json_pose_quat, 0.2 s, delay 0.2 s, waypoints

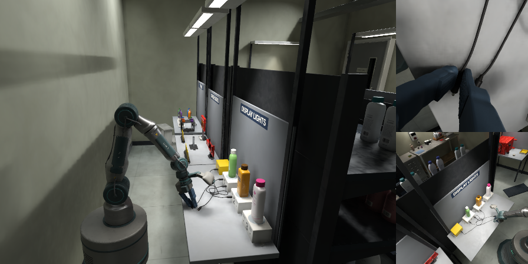R 320 -292 12, 13 -34 -93, 33 -87 36, 9. Base. Camera -543 -1043 776, 73 62 -29, 65 -76 2
{"arm": {"position": [0.320, -0.292, 0.012], "rotation": [0.181, 0.967, 0.178, 0.034], "gripper": 0.009}, "base": [0.000, 0.000, 0.000]}

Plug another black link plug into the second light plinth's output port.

{"arm": {"position": [0.352, -0.284, 0.119], "rotation": [0.204, 0.905, 0.373, -0.026], "gripper": 0.000}}
